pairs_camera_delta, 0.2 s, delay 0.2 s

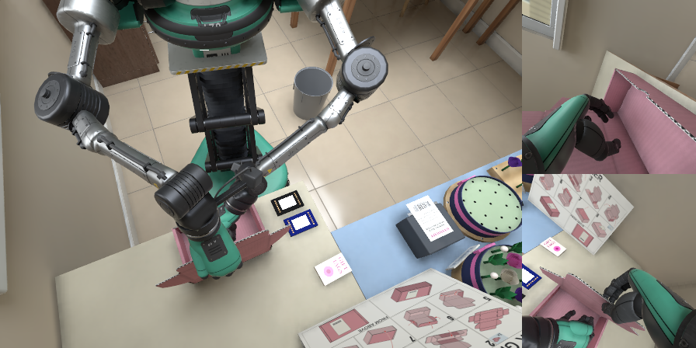R -71 153 576, -11 22 97, 43 89 -15, 0, tips 14 40 124, 23 53 125, 6 52 125, -10 43 56, -22 41 51. L -107 186 751, 9 82 56, 96 -22 17, 39, tips 15 -20 124, 24 -74 125, 6 -74 126, -10 -40 67, -21 -39 59. Base. Camera 1605, 1 -43 -90

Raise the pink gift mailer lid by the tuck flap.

R: position x=+0 y=+1 z=+2 rotation rx=-0.1 ry=-0.4 rz=+0.2 thumb thumb_x=+0 thumb_y=+19 thumb_z=-8 index index_x=-1 index_y=-7 index_z=-3 middle middle_x=+0 middle_y=-10 middle_z=-6 ring ring_x=+0 ring_y=-1 ring_z=+0 little little_x=+1 little_y=+0 little_z=+1 | L: position x=-7 y=+35 z=+52 rotation rx=-0.2 ry=-0.5 rz=+0.1 grip=+1 thumb thumb_x=+0 thumb_y=+0 thumb_z=+0 index index_x=+0 index_y=+0 index_z=+0 middle middle_x=+0 middle_y=+0 middle_z=+0 ring ring_x=+0 ring_y=+0 ring_z=+0 little little_x=+0 little_y=+0 little_z=+0 | base forward=+0 left=+0 turn_left=+0.0
